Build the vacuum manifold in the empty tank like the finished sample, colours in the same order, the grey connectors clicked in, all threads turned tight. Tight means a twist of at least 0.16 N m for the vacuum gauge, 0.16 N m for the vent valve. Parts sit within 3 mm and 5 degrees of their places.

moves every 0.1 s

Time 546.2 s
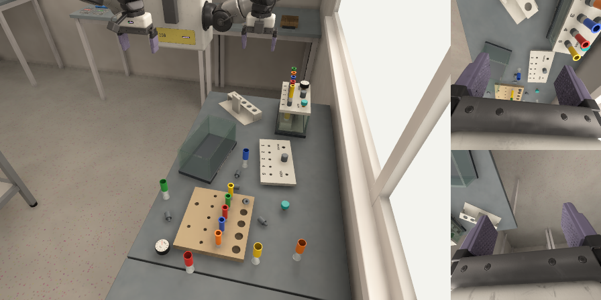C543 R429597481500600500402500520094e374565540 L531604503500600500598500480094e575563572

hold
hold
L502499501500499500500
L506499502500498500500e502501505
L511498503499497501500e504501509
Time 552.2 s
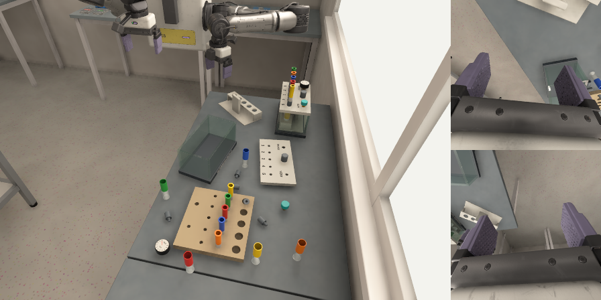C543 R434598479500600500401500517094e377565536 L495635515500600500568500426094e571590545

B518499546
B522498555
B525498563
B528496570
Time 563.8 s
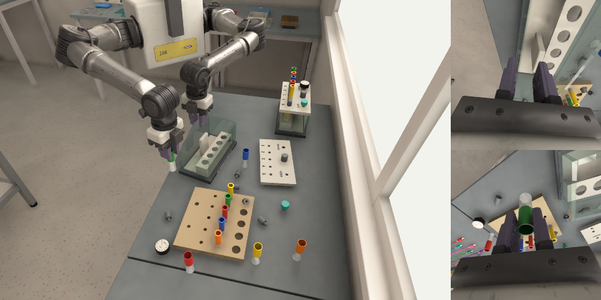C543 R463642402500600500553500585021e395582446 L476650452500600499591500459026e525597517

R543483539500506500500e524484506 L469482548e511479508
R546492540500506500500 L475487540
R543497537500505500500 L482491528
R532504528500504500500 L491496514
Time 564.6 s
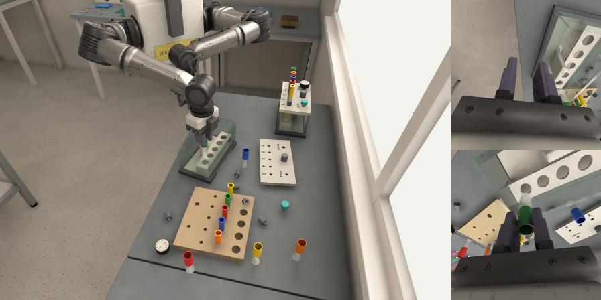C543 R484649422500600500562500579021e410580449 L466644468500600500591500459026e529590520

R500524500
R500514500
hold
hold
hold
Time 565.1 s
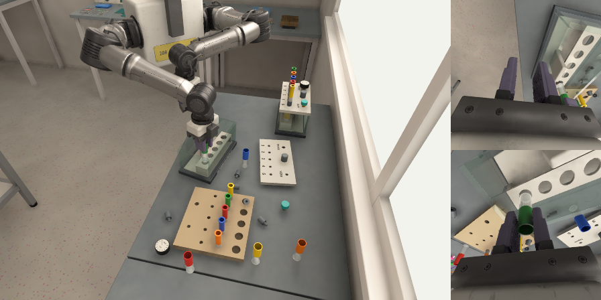C543 R484655422500600500562500579021e411584448 L466644468500600500591500459026e529590520

hold
R500502500
R500505500499499500500
R500506500499494500500
R500505500500489500500
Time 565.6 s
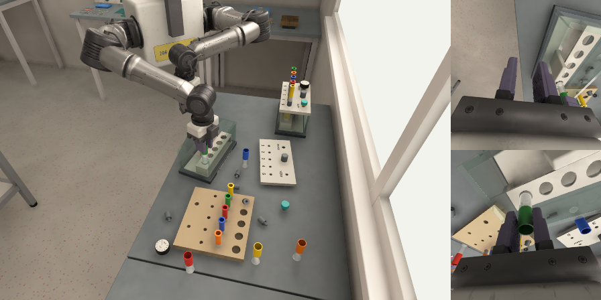C543 R484656422500600499559501581021e411585448 L466644468500600500591500459026e529590520

R500504500501486500500
R499505500500486500500
R499508500500490500500
R500511500500495500500e502503500
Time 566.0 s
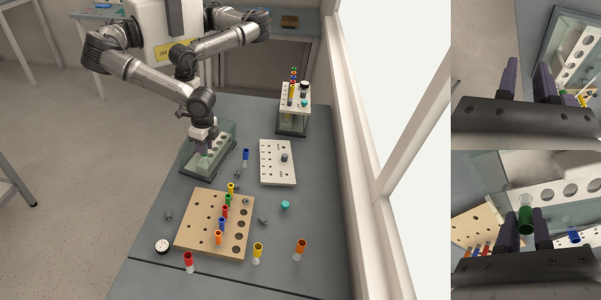C543 R484659422500600500543500591021e411587447 L466644468500600500591500459026e529590520

R500513500500498500500
R500513500
R500512500
R500509500
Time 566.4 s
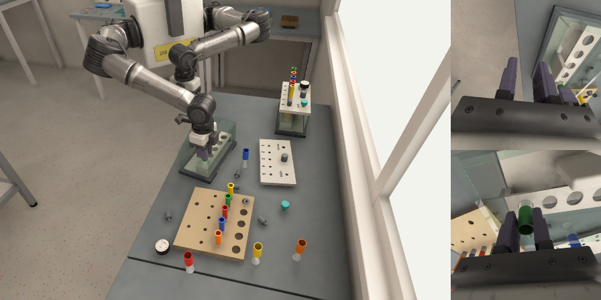C543 R484664422500600500541500591021e412589447 L466644468500600500591500459026e529590520

hold
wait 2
R500500500500500500505
hold
hold
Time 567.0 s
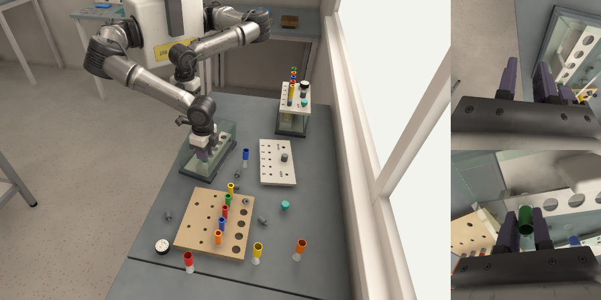C543 R484665422500600500541500591021e412590447 L466644468500600500591500459026e529590520

hold
hold
hold
hold
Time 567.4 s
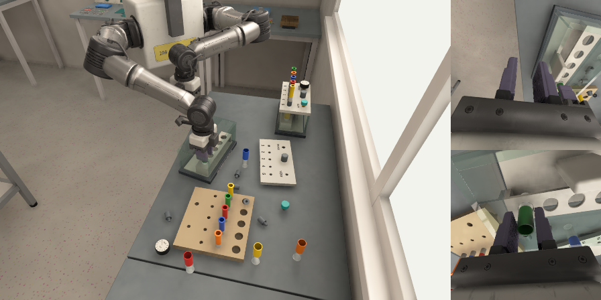C543 R484665422500600500541500591026e412590447 L466644468500600500591500459026e529590520

hold
R500489500
R500479500
R500476500
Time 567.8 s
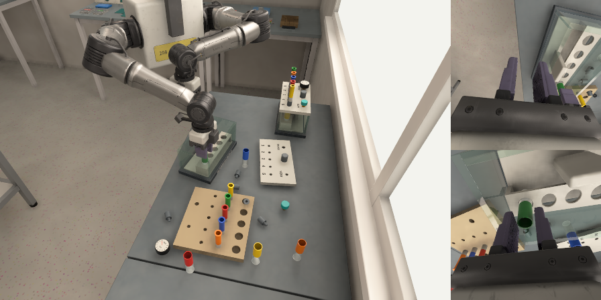C543 R484661422500600500541500591026e411588447 L466644468500600500591500459026e529590520

R500478500
R500470500
R500462500
R500462499
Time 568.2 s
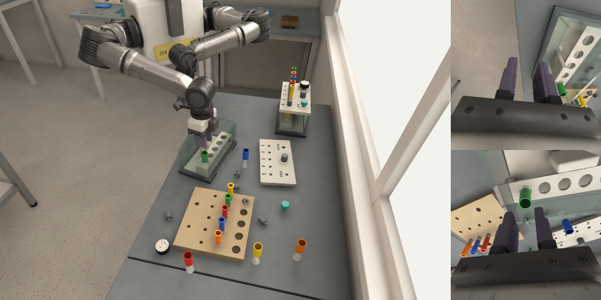C543 R484648422500600500541500591026e410581449 L466644468500600500591500459026e529590520

R500472499
R500486500
R500495501
hold
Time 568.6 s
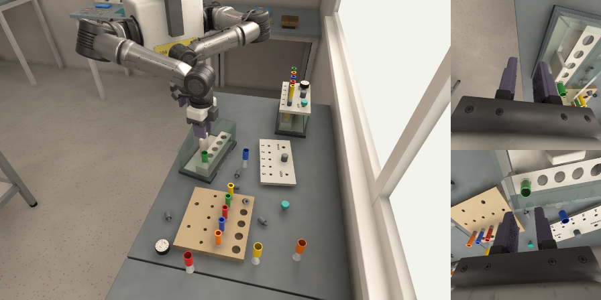C543 R484640422500600500541500591026e409578449 L466644468500600500591500459026e529590520

hold
hold
B503497504
B509491512
B515484521
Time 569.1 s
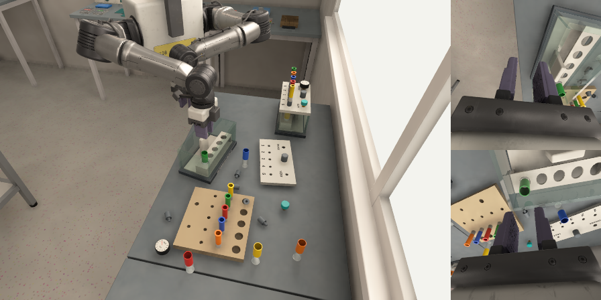C543 R486641422500600500540500592026e410578447 L467645467500600500592500460026e529590519

B522477529
B527471537
B532464544
B535458550
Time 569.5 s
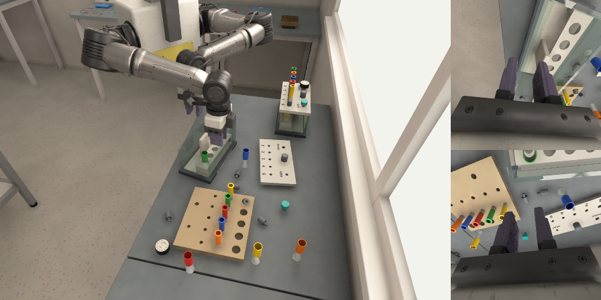C543 R499640412500600500530500595026e421578429 L476644455500600500596500470026e532590514

B537452555
B537448559
B537444561
B535441562
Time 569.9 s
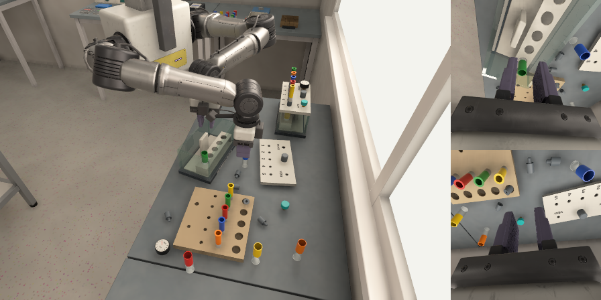C543 R518640399500600500513500599026e438578403 L488644437500600500599500487026e533590505

L500500500 B532438562
B528438561
B525440558
B521444555
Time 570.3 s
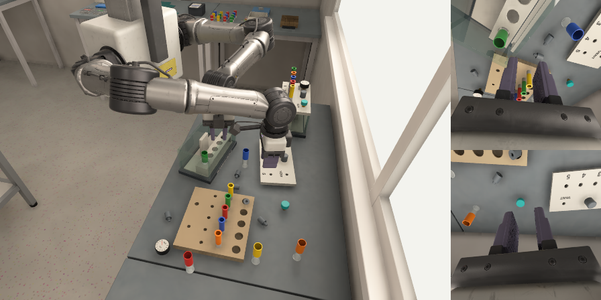C543 R535640390500600500495500600026e455578379 L498644422500600499600500506026e530590497

B516448550
B512454544
B509462537
B506470529
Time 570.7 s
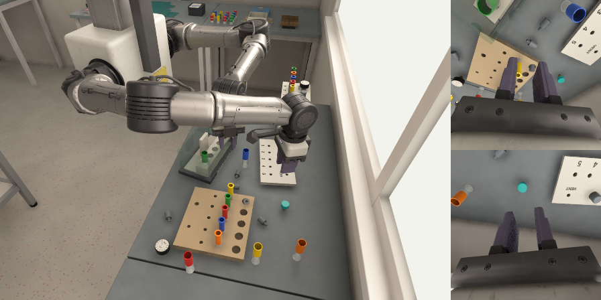C543 R545640386500600500481500598026e468578365 L504644412500600499598500519026e526590492

B504478521
B502487513
hold
hold
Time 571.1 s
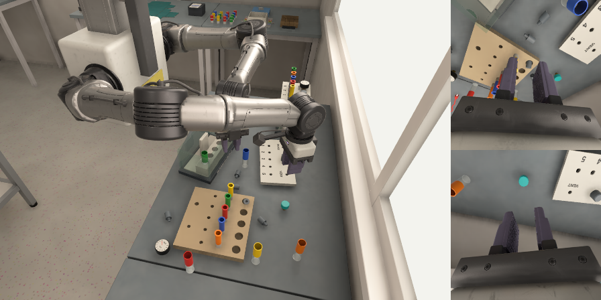C543 R548640385500600500477500597026e472578361 L506644410500600500597500523026e524590490

hold
hold
hold
hold
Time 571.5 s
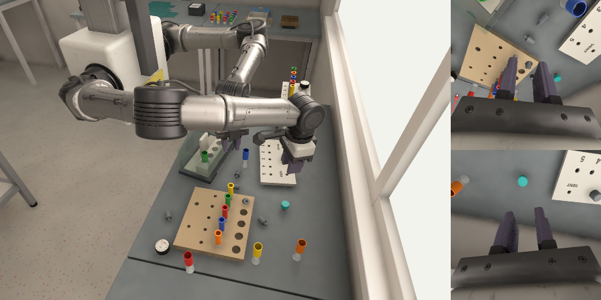C543 R548640386500600500477500597026e472578361 L506644411500600500597500523026e524590490

hold
L506505508500499500512
L512511517500498500500
L520518528500497500500
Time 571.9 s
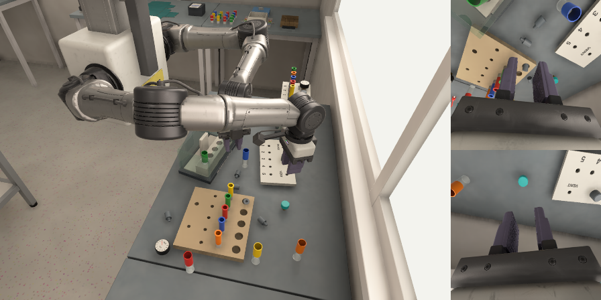C543 R548640385500600500477500597026e472578361 L508647414500600500597500525026e526591494

L525523536500496500500
L526527538501496500500e514512537
L523528533501496500500e511512533
L515526521500497500500e507513521
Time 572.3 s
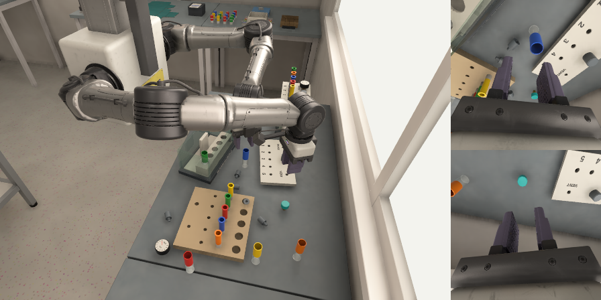C543 R548640386500600500477500597026e472578361 L518657429500600500595500530038e531597508

L507521510500498500500e503510509
L502512503
hold
hold
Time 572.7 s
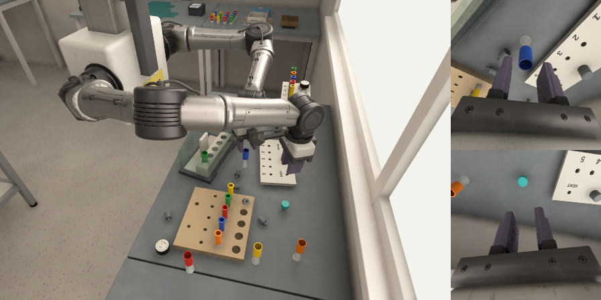C543 R548640386500600500477500597026e472578361 L520663432500600500595500532038e532600511

hold
L500507499
L500515499
L500518500
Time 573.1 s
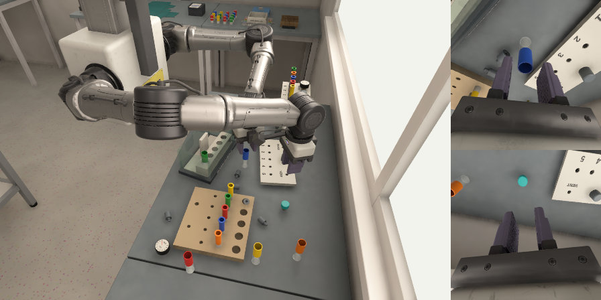C543 R548640386500600500477500597026e472578361 L520666432500600500595500532038e532601510

L500515500
L499509500
hold
hold
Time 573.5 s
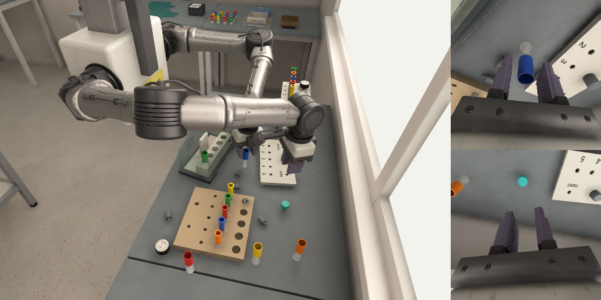C543 R548640386500600500477500597026e472578361 L520670432500600500595500532038e532604510

L501500500500500500481
hold
L500500500
hold
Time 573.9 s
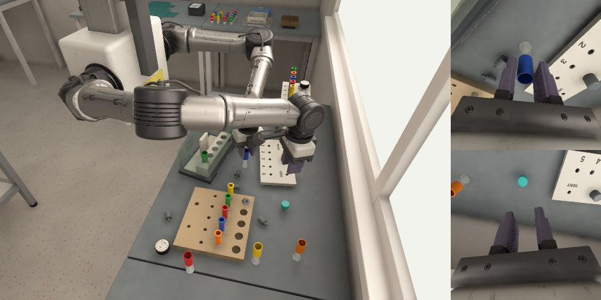C543 R548640386500600500477500597026e472578361 L520670432500600500595500532023e532604510

hold
hold
hold
L500500500500500500497
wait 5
R495504491500504500512 L500487500500497500500
R489508480500508500500 L499471500500492500500
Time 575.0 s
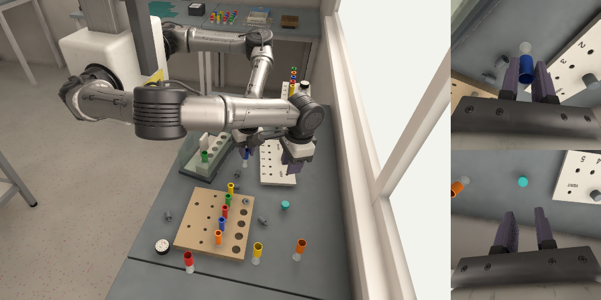C543 R547641385500600500479500598026e471578360 L520669432500600500594500533021e532603510

R482512467500513500500 L495453501500486500500e499470506
R477516458500518500500 L489443503500482500500e497463506
R474518453500520500500 L479445506500481500500e496465506
R473519452500520500500e471512472 L468456509500481500500e495469505
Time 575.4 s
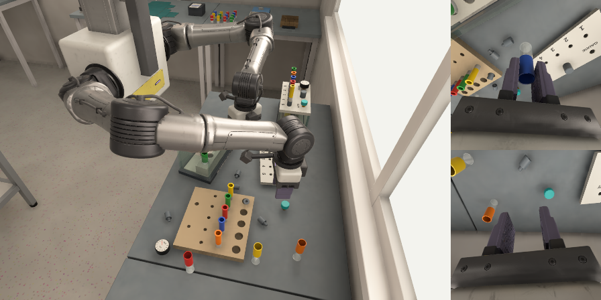C543 R538647368500600500503500600038e461580350 L515647433500600500584500555021e531589512

R473519452500521500500e470517472 L456472513500481501500e495476503
R473521452500521500500 L450486515501482501500e495481499
R476521456500519500500 L456500513501485500500
R480523462500517500500e480519484 L468510509500489500500
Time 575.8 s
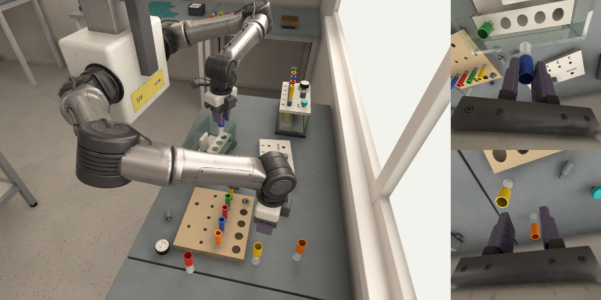C543 R527656347500600500533500595038e449587339 L496639438501600500567500575021e529581512

R487521476500512500500e488519489 L484523505500494501500
R494518489500507500500e495513495 L495532502500497501500
R499510497500503500500 L500532501
L500526500
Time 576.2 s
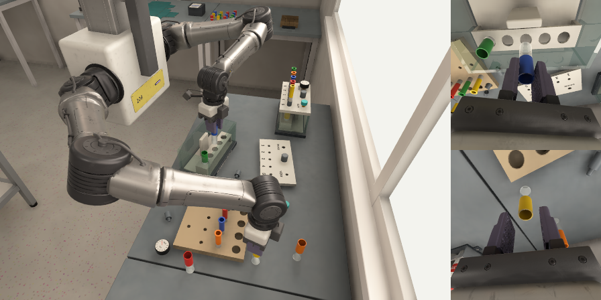C543 R524663340500600501544500590038e446593336 L492651440500600500561500579021e530586510

L500515500
L500506500
hold
hold
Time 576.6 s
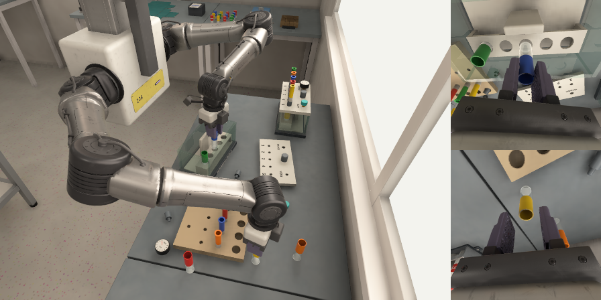C543 R524663340500600500544500590038e446592336 L492655440500600500562500579021e530589509

R500507501 L500501500
R500515501 L500504499500499500500
R500518501 L500505500500494500500
R500516500499501500480 L500505500500489500500
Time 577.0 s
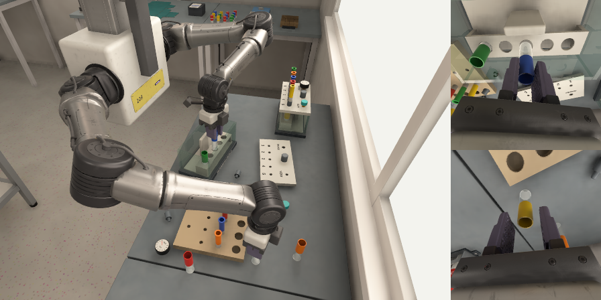C543 R524668341500600500544500590038e447595336 L492656439500600500559500581021e530590509

R501509500 L500505500500486500500
R500503500500500500500 L500505500500486500500
L500507500500490500500
L500511500500495500500
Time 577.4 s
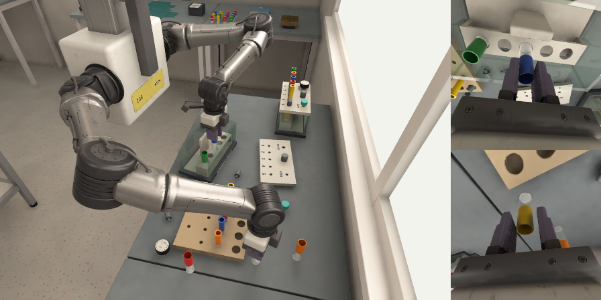C543 R524671341500600500545500589027e447596337 L492658440500600500543500590021e531591509

L500513500500498500500
L500514500e500504497
L500512500e500504497
L500508500
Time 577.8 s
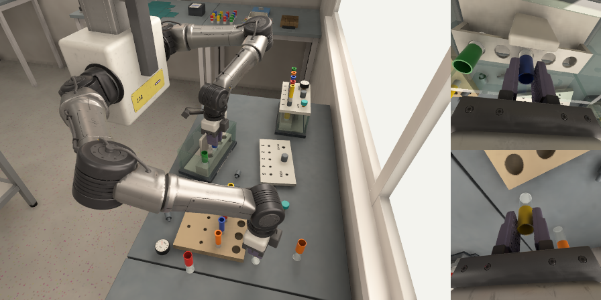C543 R524670341500600500545500589021e447596337 L492664439500600500541500591021e531594508

hold
L500501500
hold
hold
L500500500500500500506
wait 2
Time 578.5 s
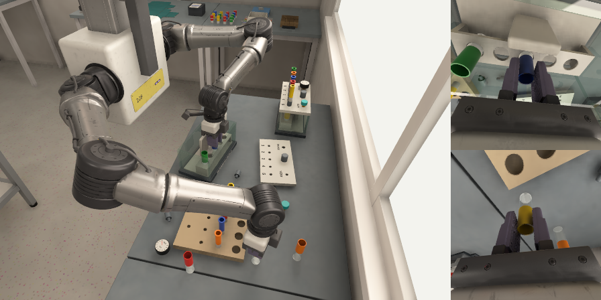C543 R524671341500600500545500589021e447596337 L492665440500600500541500591021e531594507

hold
hold
hold
hold
hold
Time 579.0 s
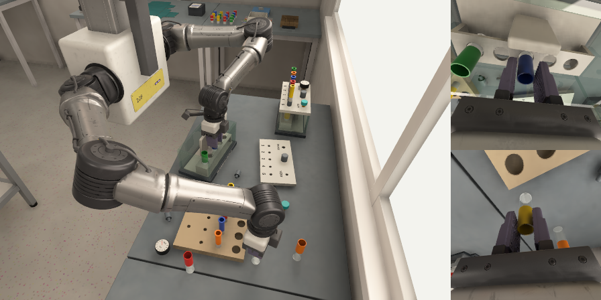C543 R524671341500600500545500589021e447596337 L492665440500600500541500591027e531594507

R500488501 L500488500
R500475505500501500500 L501476500
R498464516500502500500 L507474499
R495461529500502500500 L515479499500501500515
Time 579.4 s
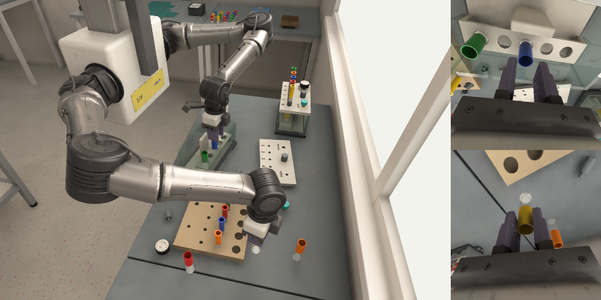C543 R523659345500600500546500589021e446591336 L494656439500600500541500591027e531590509

R492466544500502500500 L532487498501510500500
R489475554500503500500 L548495496501520500500
R489484560500503500500e504482507 L557502495500527500500e504508515
R489489562501503500500e510483510 L559505495500531500500e503510511
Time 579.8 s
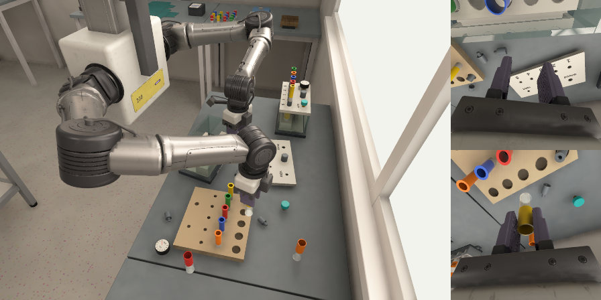C543 R518649368501600499550500587021e445583338 L515655438500600500567500574042e532591515

R488491563501503501500e514485512 L560506495500533500500e503512507
R488492563500503501500e517486514 L561507495499533500500e502513503
R489492563500503500500e520486517 L561510495499533499500
R488493563501503500500e523485521 L559513495500533499500
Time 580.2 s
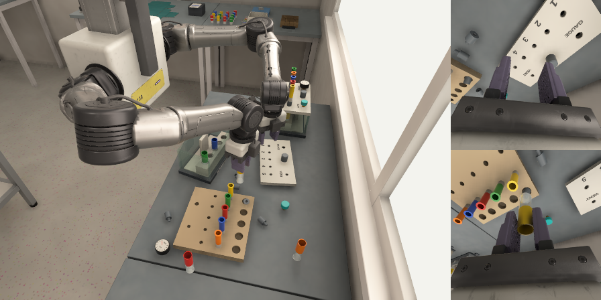C543 R513646395500600499554501584021e452577344 L541658436499600500594501534042e533597517

R488492562501503500500 L552520495500531499500
R488492562 L543528495500528499500
R488492563501502500500 L526530497500522499500
R488492563501503501500 L511526499500515499500
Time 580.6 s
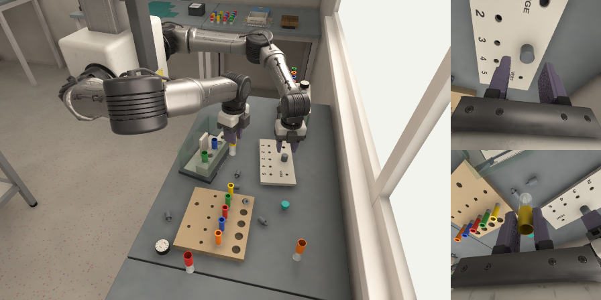C543 R507642422501600500557500582021e462570356 L556669435499600500600501498042e533606512

R489492562500503501500e528483541 L502515499
R489493562500503500500 L500505500500502499500
R489495561501503500500
R489499556501503500500 L500500500
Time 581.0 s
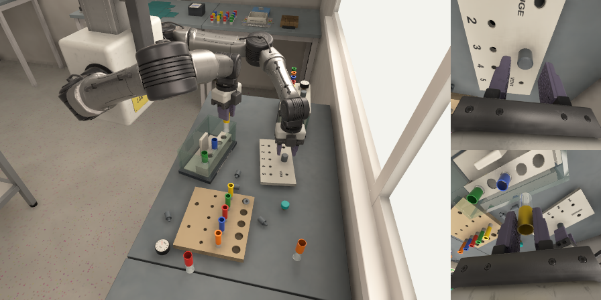C543 R502640448500600500561500580021e474564374 L556671435500600501600500494042e532608511

R492505541
R496511524500501500500
R499521510
R500530502
